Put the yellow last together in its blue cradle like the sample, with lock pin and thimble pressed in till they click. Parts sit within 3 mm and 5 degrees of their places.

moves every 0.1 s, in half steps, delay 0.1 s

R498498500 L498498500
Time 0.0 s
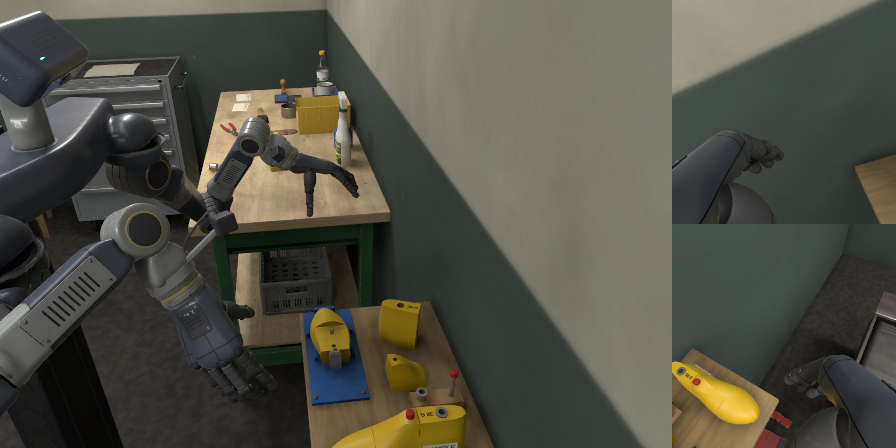C530 R470629387540578549532538413096t515488623i521606624m504606625r487607622l472604602e401601323 L495642521531593483409525468096t515512623i521394624m504394625r487393622l472396602e415663548

Re510512502
Re522532505
Re526544505
L498500500
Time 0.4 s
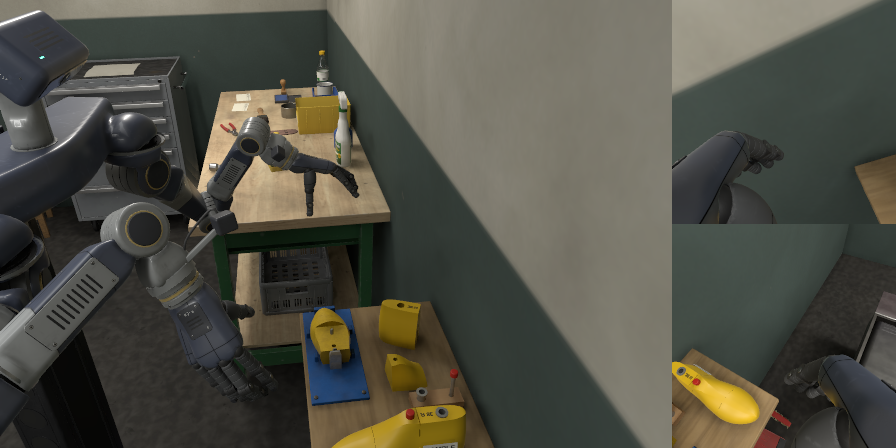C530 R470629387540578549531538413096t515488623i521606624m504606625r487607622l472604602e403604323 L495642521531593483409525468096t515512623i521394624m504394625r487393622l472396602e415663548

Re508512502
hold
hold
hold
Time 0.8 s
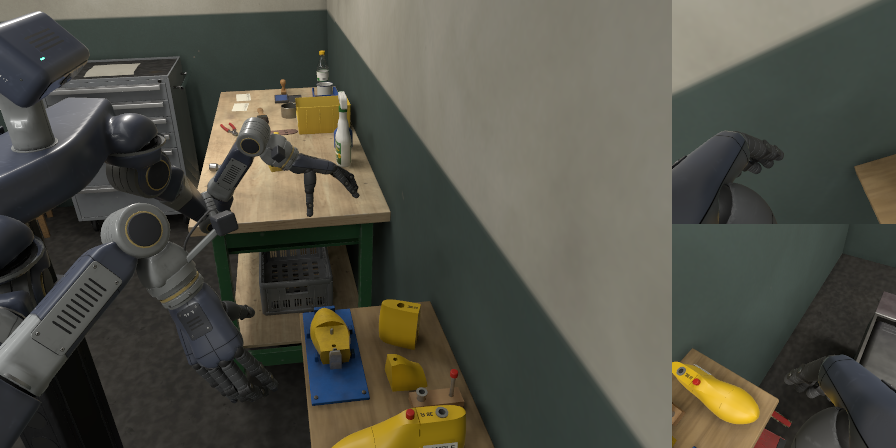C530 R470629387540578549532538413096t515488623i521606624m504606625r487607622l472604602e406608324 L495642521531593483409525468096t515512623i521394624m504394625r487393622l472396602e415663549

B503505507
B509515522
B515527539
R505500514 B519537552
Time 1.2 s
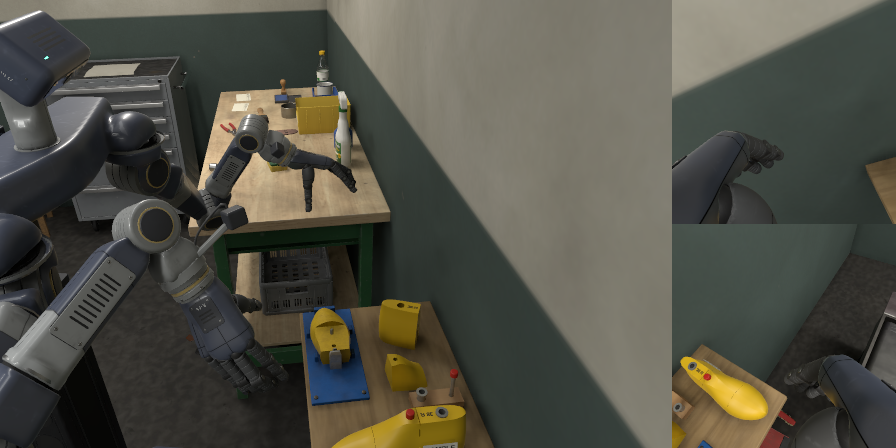C530 R474629394538577551536539415096t515488623i521606624m504606625r487607622l472604602e411608328 L494641529532593485410526464096t515512623i521394624m504394625r487393622l472396602e414663552

B521541557
B520539554
B516531543
B510518526
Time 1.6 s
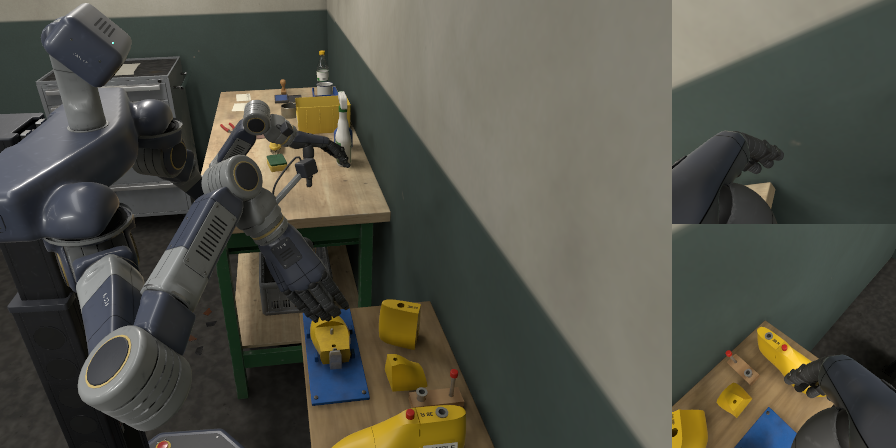C530 R494629432528578555549538421096t515488623i521606624m504606625r487607622l472604602e441608352 L491643568534594489417524449096t515512623i521394624m504394625r487393622l472396602e406663574

hold
hold
hold
hold
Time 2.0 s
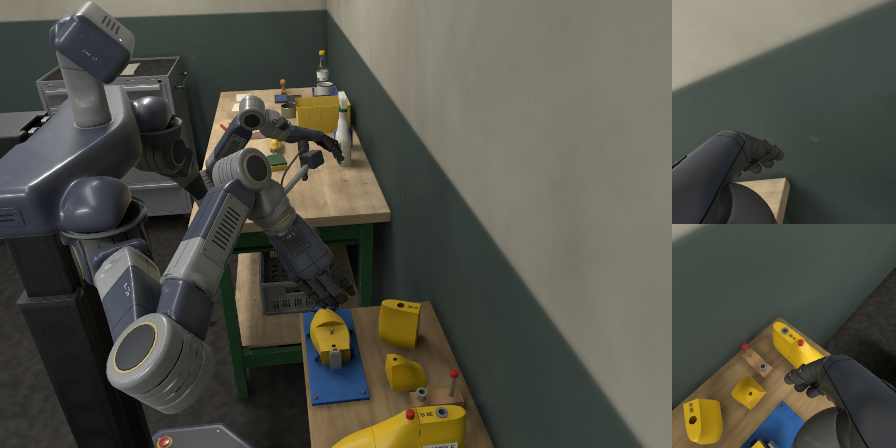C530 R495629435527578557551538423096t515488623i521606624m504606625r487607622l472604602e447609359 L488642571535593491419525447096t515512623i521394624m504394625r487393622l472396602e404663580

hold
hold
hold
hold
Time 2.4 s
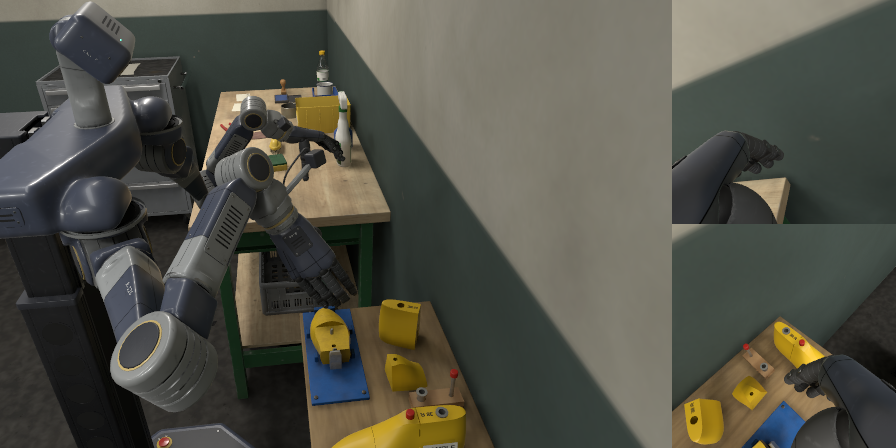C530 R496629437527578557551538423096t515488623i521606624m504606625r487607622l472604602e448608360 L488643573534594491419525447096t515512623i521394624m504394625r487393622l472396602e404663580

hold
hold
hold
Ri501500500r500495501
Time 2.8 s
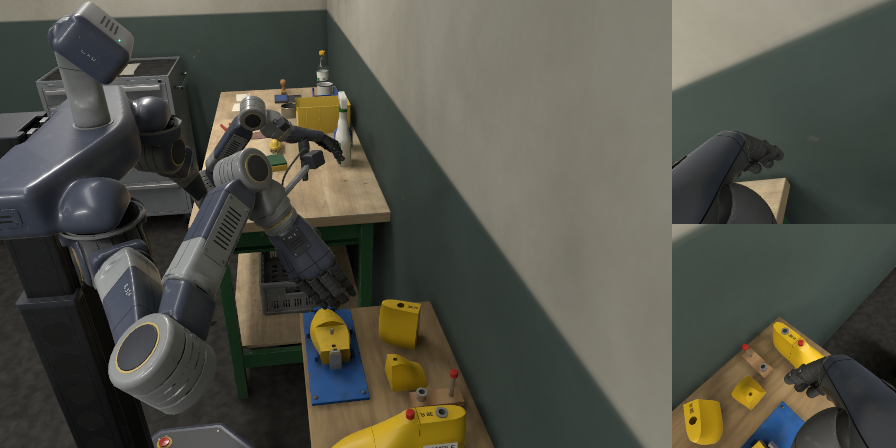C530 R495629436527578557551538423096t515488623i521606624m504606625r487607622l472604602e448608360 L488642572534593491419525447096t515512623i521394624m504394625r487393622l472396602e404663580

Rm501500500r500472499l501485506
Ri502500500m502500500r501440477l505454502
Rr502442452l507437477
Rr505467448l506453454
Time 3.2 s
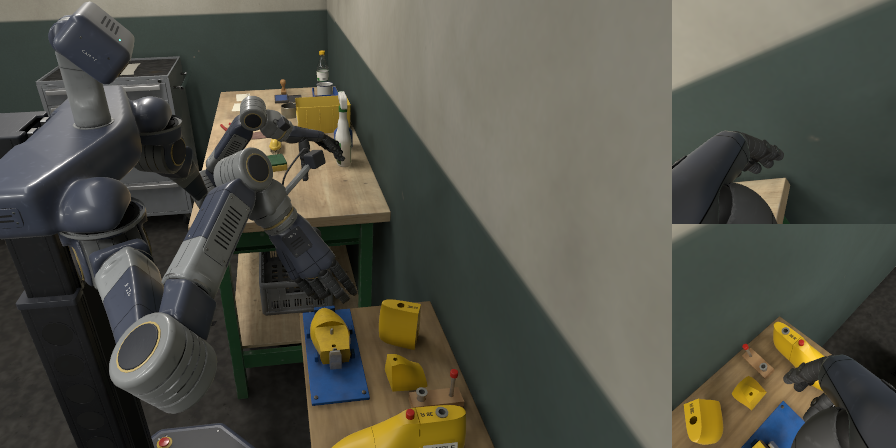C530 R495629436527578557551538423096t515488623i523605624m505606625r485558611l473571608e448608360 L488642572534593491419525447096t515512623i521394624m504394625r487393622l472396602e404663580

Rr503493469l504482458
Rr500499492
Rr500500498l501500496
R500506500498502498500t500506501i501490501m500493500r499500497l501501498
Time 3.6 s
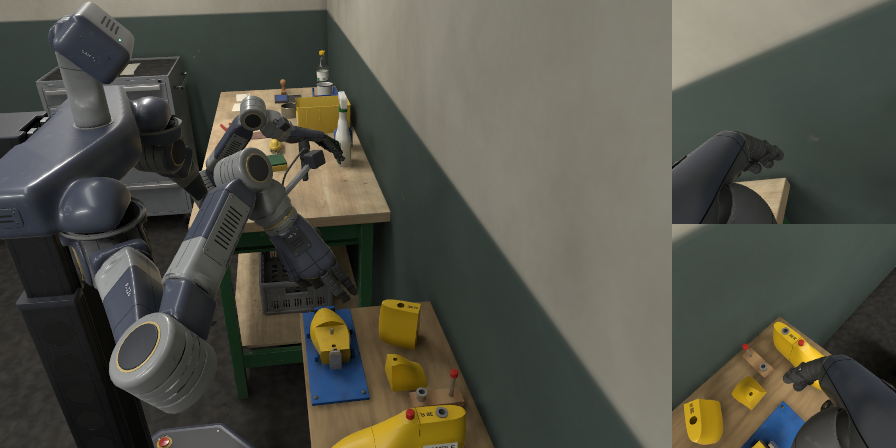C530 R495629436527578557551538423096t515488623i523606624m506606625r491540569l478539562e448608360 L488642572534593491419525447096t515512623i521394624m504394625r487393622l472396602e404663580

R508520502496504496500t500512501i501485501m500488500e498482500
R516540505494508492500t500512501i500486500m500488500l500501498e498474500
R526560505491514488500t500511500i500496500m500489500
R530574507487518483500t500505500i500498500m500495500
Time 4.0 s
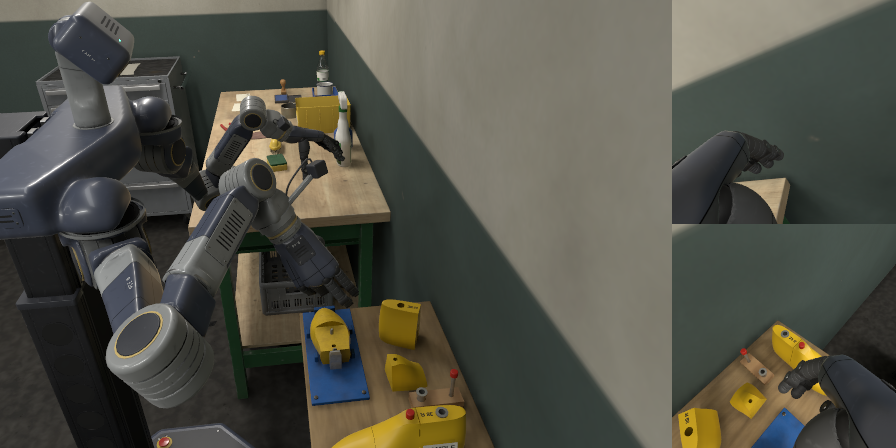C530 R498634437532578553550534420080t515498624i524591625m506596625r490540566l479539560e448605360 L488642572534593491419525447096t515512623i521394624m504394625r487393622l472396602e404663580

R534582509487520483500i500498500m500499500
R536584510485520483500t500507500i500494500m500497500r500500499l500500499
R536586510483520483500t500503500i500499500m500499500r500501500l500500499
R536586510483520485500t499500500i500501500m500498500r500500501l501500500e563516565
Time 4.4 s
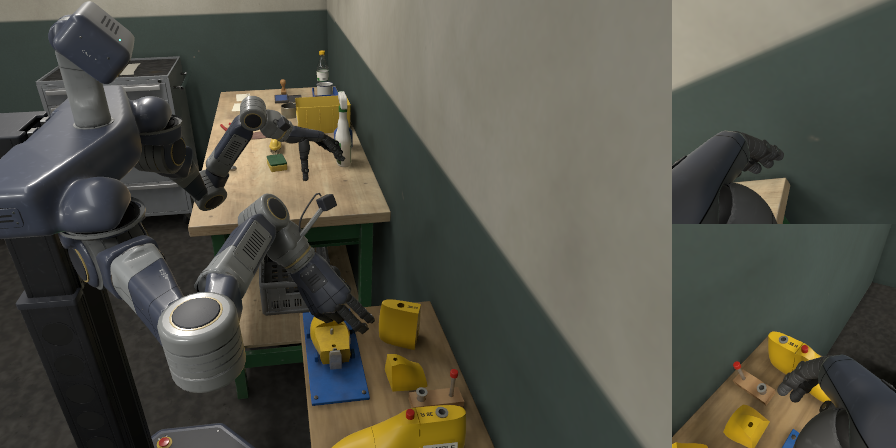C530 R507654438549579538540518410067t515506624i524587625m506589625r490540565l479539559e458607367 L488642572534593491419525447096t515512623i521394624m504394625r487393622l472396602e404663580

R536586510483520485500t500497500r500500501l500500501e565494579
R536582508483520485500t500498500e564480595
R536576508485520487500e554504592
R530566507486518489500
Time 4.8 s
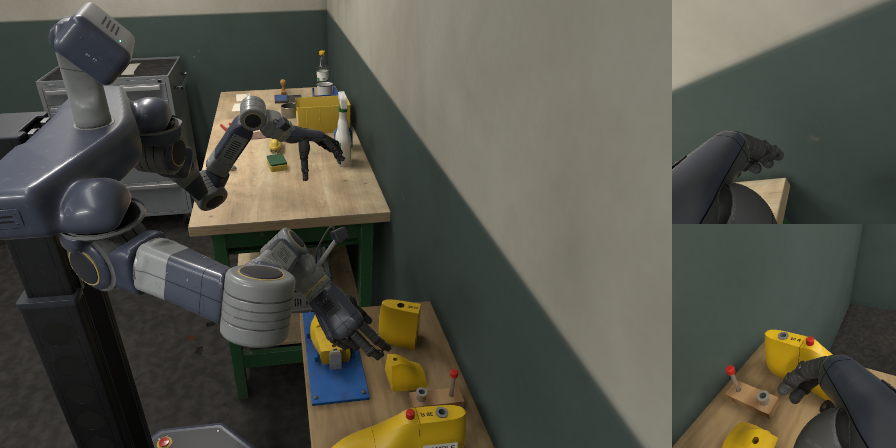C530 R515671439561577521529504404069t515505624i524589625m506589625r490540566l478539560e472607384 L488642572534593491419525447096t515512623i521394624m504394625r487393622l472396602e404663580

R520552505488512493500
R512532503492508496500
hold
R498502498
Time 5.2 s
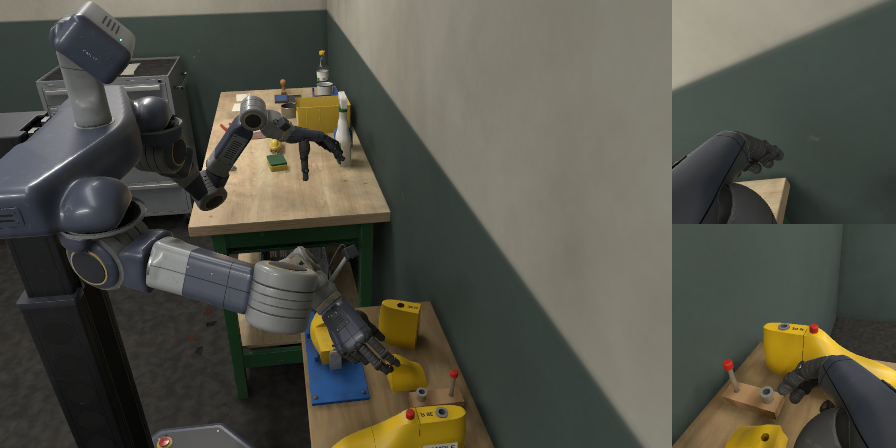C530 R521683440567574508519494402069t515505624i524589625m506589625r490540566l478539560e478613396 L488642572534593491419525447096t515512623i521394624m504394625r487393622l472396602e404663580

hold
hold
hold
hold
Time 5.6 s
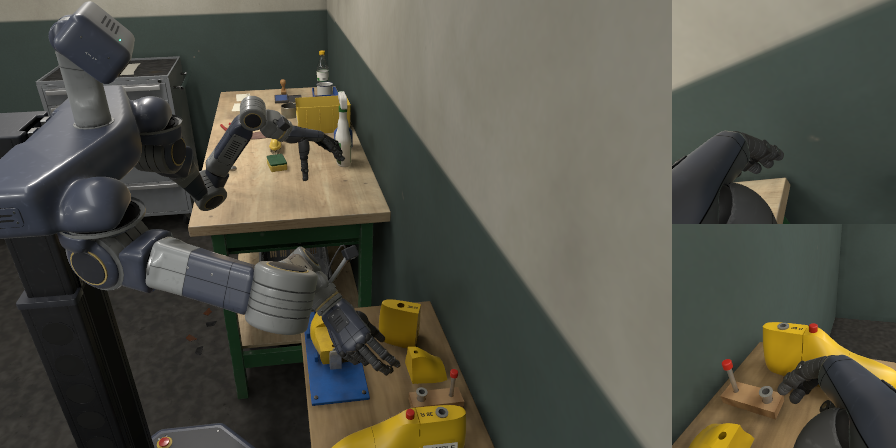C530 R521683440567574508519494402069t515505624i524589625m506589625r490540566l478539560e478614396 L488642572534593491419525447096t515512623i521394624m504394625r487393622l472396602e404663580

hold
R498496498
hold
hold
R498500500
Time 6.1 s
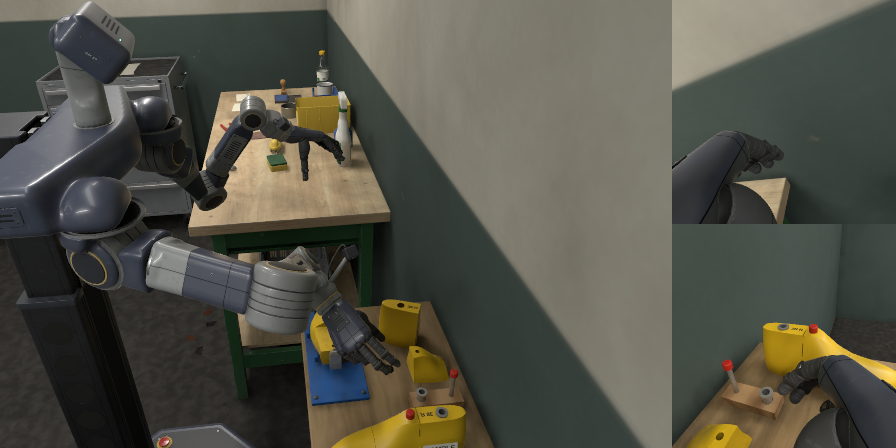C530 R521683440567574508519494402069t515505624i524589625m506589625r490540566l478539560e478613396 L488642572534593491419525447096t515512623i521394624m504394625r487393622l472396602e404663580

hold
R512500507
R529500515500504500500
R547504524500506500500
R559512529500506500500
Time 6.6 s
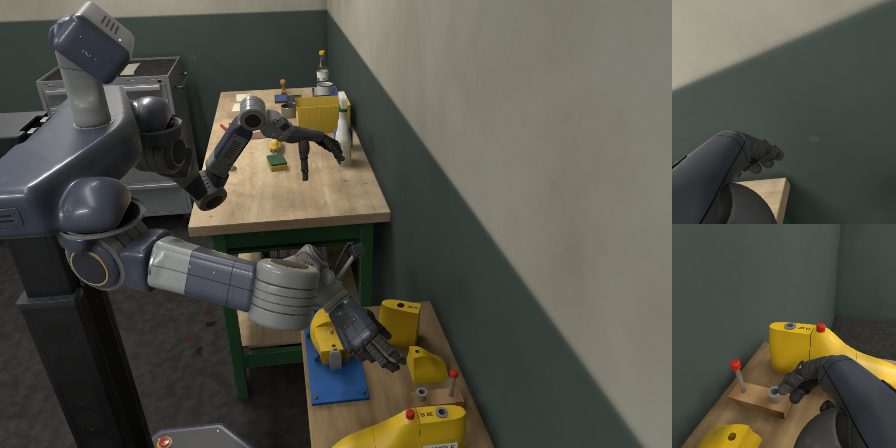C530 R526683442567574507517494402069t515505624i524589625m506589625r490540566l478539560e479614398 L488642572534593491419525447096t515512623i521394624m504394625r487393622l472396602e404663580

R555526522
R544542512
R532548503500500498500
R520546501
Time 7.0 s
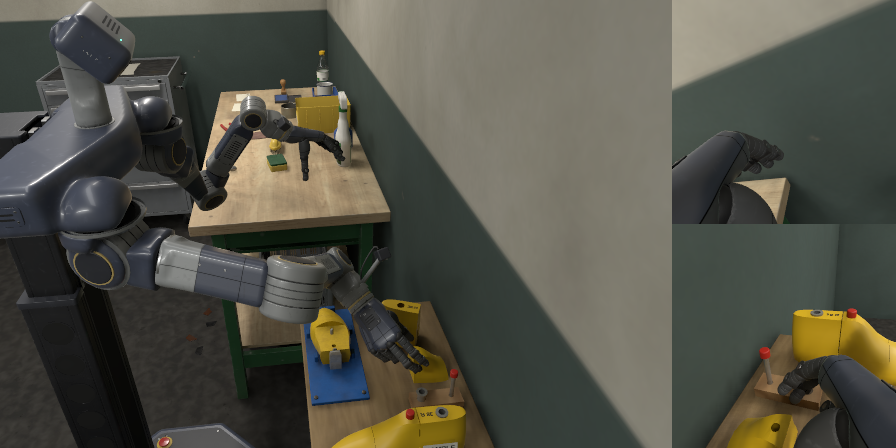C530 R536689446567574505514494401069t515505624i524589625m506589625r490540566l478539560e481618407 L488642573534593491419525447096t515512623i521394624m504394625r487393622l472396602e404663580

R512540499
R508534498t500503500i500497500m501498500
R502524500t500505500i500495500m501495500
R498512498t500505500i500495500m500495500
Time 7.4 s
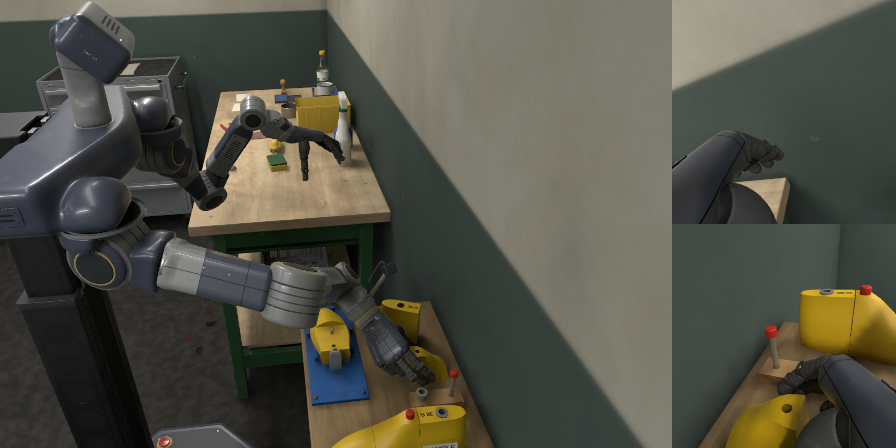C530 R540699447567574505514494401066t515506624i524587625m506588625r490540566l478539560e481624410 L488642572534593491419525447096t515512623i521394624m504394625r487393622l472396602e404663580

R498504498t500505500i500495500m500495500
Rt500505500i500495500m500495500
Rt500499500i500495500m500495500
Rt500503500i500498500m500498500
Rt501520498i499492499m500492498r500500498l501500498
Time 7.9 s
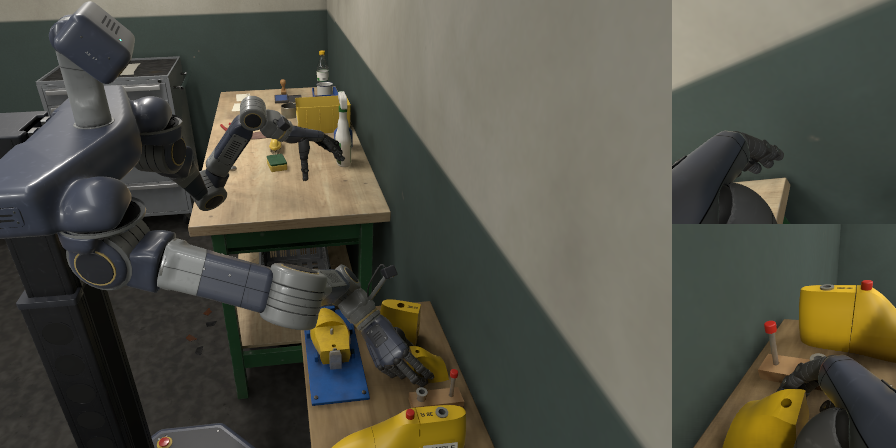C530 R540700447567574505514494401057t515510624i524581625m506582626r490540566l478539560e480625411 L488642572534593491419525447096t515512623i521394624m504394625r487393622l472396602e404663580

Rt502537493i499485498m499485496r500500497
Rt503543488i498481496m499481494l501500497
Ri498480496r500500497l501500497
Rt503542488i498478496m500478494r500500497
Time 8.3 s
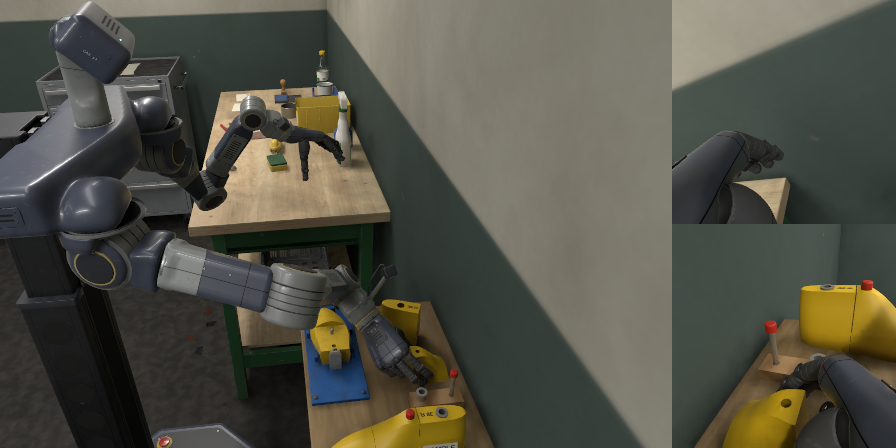C530 R540700447567574505514494401054t515512625i524580625m506581625r490540564l479539558e480625411 L488642573534593491419525447096t515512623i521394624m504394625r487393622l472396602e404663580

Rr500500497l501500498
Rt503542487r500500497l500500498
hold
Rr500501497l500500498
R498496498
R498492498r500501498l500501498
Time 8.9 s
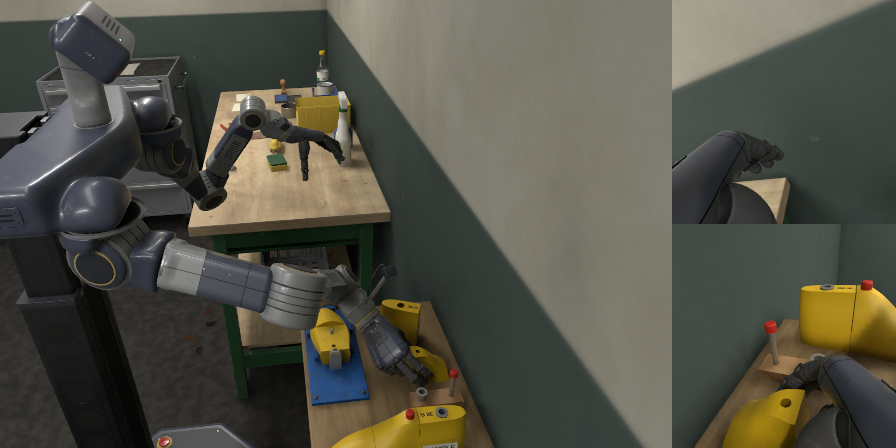C530 R540700447567574505514494401053t515513625i524580625m507581625r490540559l479539554e480625411 L488642572534593491419525447096t515512623i521394624m504394625r487393622l472396602e404663580

R500488498
R498484498
R498480498r499501499l500501499
R498478498
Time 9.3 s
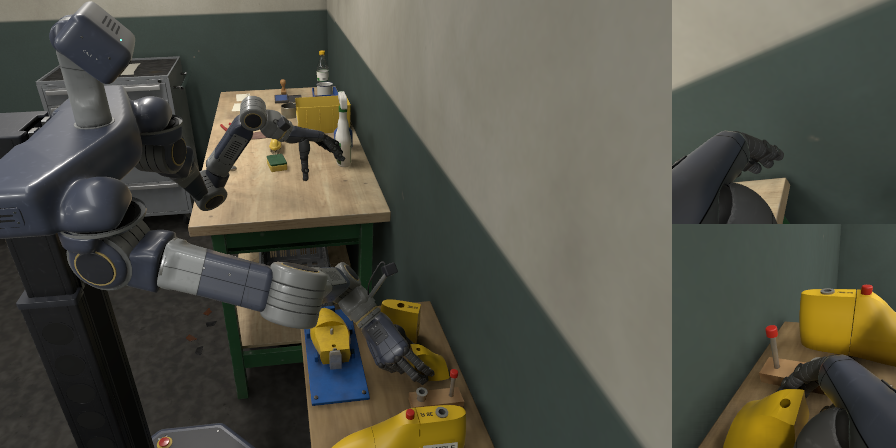C530 R540698447567574505514494401053t515513625i524580625m507581625r490541557l478540552e481623410 L488642572534593491419525447096t515512623i521394624m504394625r487393622l472396602e404663580

R498484500
R498492500r500502499l500501499
hold
R498498498
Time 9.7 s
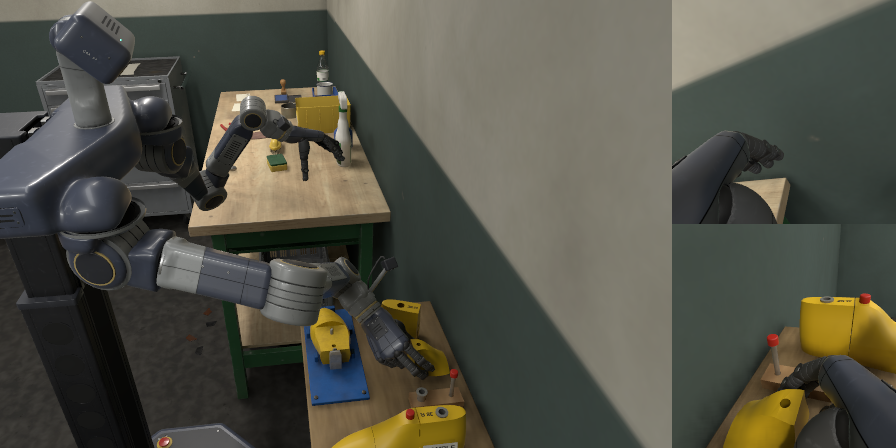C530 R540695447567574505514494401053t515513625i524580625m507581625r490543556l478542551e481622410 L488642572534593491419525447096t515512623i521394624m504394625r487393622l472396602e404663580

hold
Re496518494
Re493530488
Re491534486
R496488498
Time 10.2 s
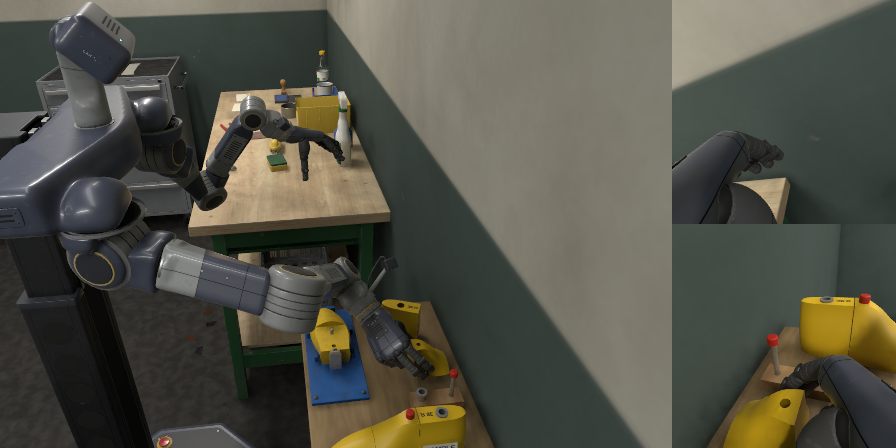C530 R540695447567574505514494401053t515513625i524580625m507581625r490543556l478542550e480625408 L488642572534593491419525447096t515512623i521394624m504394625r487393622l472396602e404663580

R496474498500498500500e504476496
R490452500500492500500e506452490
R482434501500484500500
R472436501500476500500
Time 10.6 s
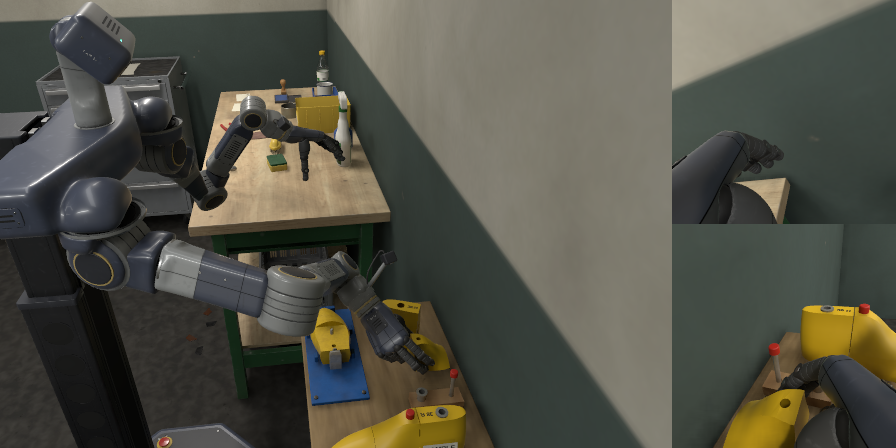C530 R540689447567574507517494402053t515513625i524580625m507581625r490543556l478542550e480621405 L488642572534593491419525447096t515512623i521394624m504394625r487393622l472396602e404663580

R466446503502468500500
R464458502502464502500
R464468502502464504500
R466476505502466506500
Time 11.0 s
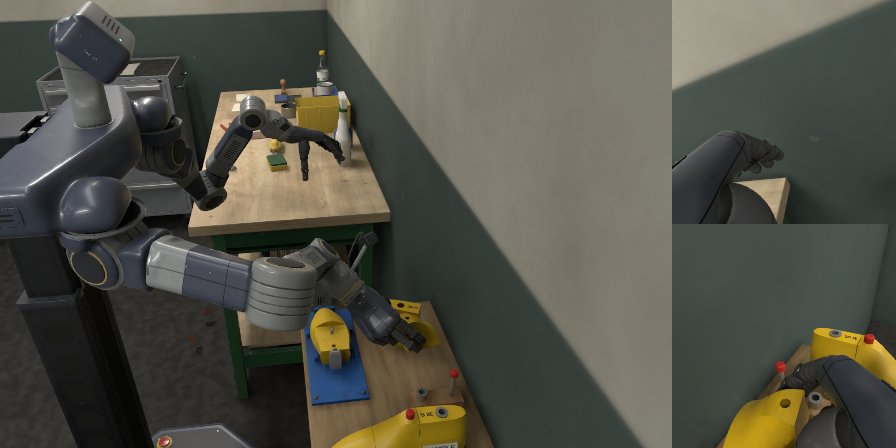C530 R533677448563574522539494408053t515513625i524580625m507581625r490543556l478542550e477610394 L488642572534593491419525447096t515512623i521394624m504394625r487393622l472396602e404663580

R466480505500466506500
R466482505500464506500
R466484505502464508500
R466488505500466510500
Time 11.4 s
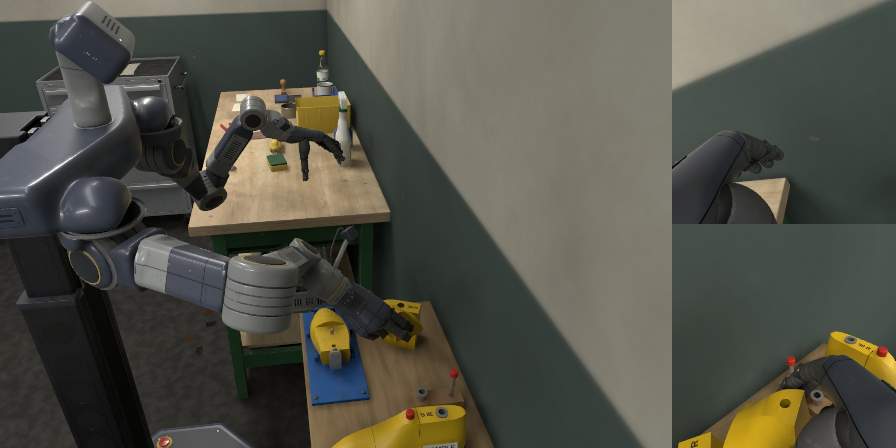C530 R526674450553577536559497419053t515513625i524580625m507581625r490543556l478542550e472602384 L488642572534593491419525447096t515512623i521394624m504394625r487393622l472396602e404663580

R466490505500466510500
R466492505500466508500e466480460
R466494507498466508500e468486465
R466496507498466508500e467490467
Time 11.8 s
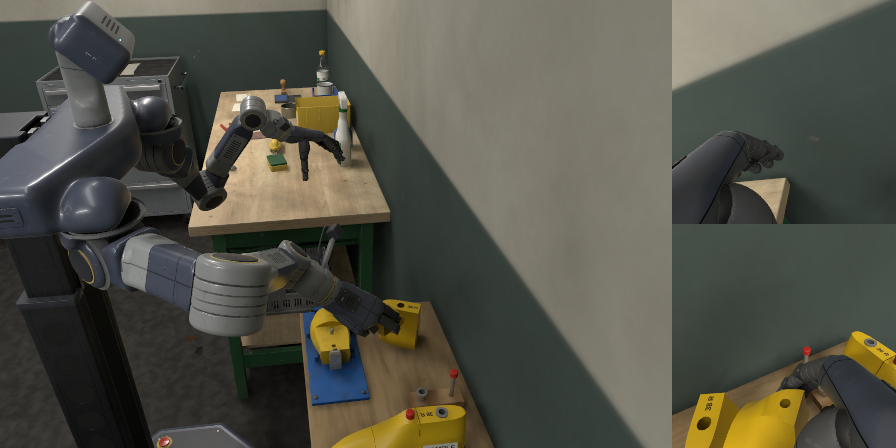C530 R517671452534580549580502440053t515513625i524580625m507581625r490543556l478542550e464596376 L488642572534593491419525447096t515512623i521394624m504394625r487393622l472396602e404663580

R466496507498464508500e466496464
R466498507498464504500e467496467
R464502506500464502500e469500473
R466506507502466498500t505542487e467514467
